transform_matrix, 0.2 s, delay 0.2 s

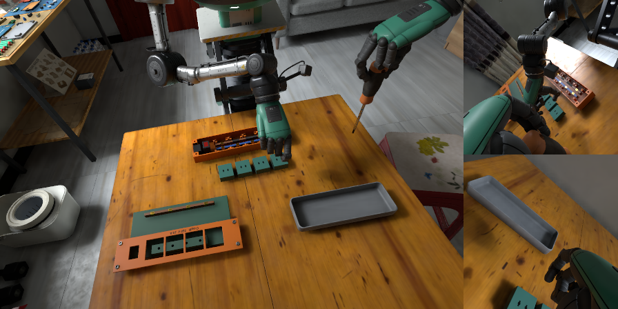R 453 20 743, 0 0 -100, 100 5 0, 32, tips 15 14 108, 16 79 109, 7 44 74, -10 40 66, -22 40 58. L 440 224 928, 4 -4 -100, 12 99 -3, 24, tips 14 -27 124, 23 -65 125, 6 -67 126, -10 -43 56, -21 -38 54. Base. Camera 856 -111 1237, -64 1 -77, 13 99 -10
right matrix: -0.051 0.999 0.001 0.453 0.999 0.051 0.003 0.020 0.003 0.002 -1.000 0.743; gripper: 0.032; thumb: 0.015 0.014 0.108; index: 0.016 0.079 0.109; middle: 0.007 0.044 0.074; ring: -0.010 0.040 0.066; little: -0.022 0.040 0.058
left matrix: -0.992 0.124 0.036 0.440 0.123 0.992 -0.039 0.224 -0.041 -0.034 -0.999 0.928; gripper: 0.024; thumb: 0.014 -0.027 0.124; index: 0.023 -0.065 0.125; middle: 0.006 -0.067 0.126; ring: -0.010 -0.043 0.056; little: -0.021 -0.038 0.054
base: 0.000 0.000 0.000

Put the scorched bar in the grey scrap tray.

right matrix: -0.051 0.999 -0.001 0.452 0.999 0.051 0.002 0.020 0.002 -0.001 -1.000 0.744; gripper: 0.034; thumb: 0.016 0.013 0.111; index: 0.016 0.082 0.114; middle: 0.006 0.043 0.078; ring: -0.010 0.041 0.066; little: -0.022 0.040 0.059
left matrix: -0.992 0.124 0.036 0.440 0.123 0.992 -0.039 0.224 -0.041 -0.034 -0.999 0.929; gripper: 0.009; thumb: 0.017 -0.054 0.115; index: 0.022 -0.054 0.121; middle: 0.006 -0.052 0.120; ring: -0.011 -0.043 0.055; little: -0.020 -0.038 0.054
